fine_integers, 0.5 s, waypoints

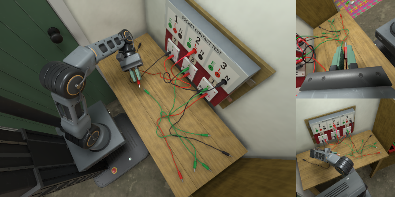R 405 58 945, -23 -88 -42, -92 33 -20, 12. Base. Camera 294 -270 1541, 15 33 -93, 82 -56 -7
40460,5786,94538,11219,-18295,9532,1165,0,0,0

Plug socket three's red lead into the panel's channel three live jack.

44977,70,102696,15802,-14180,14039,42,0,0,0
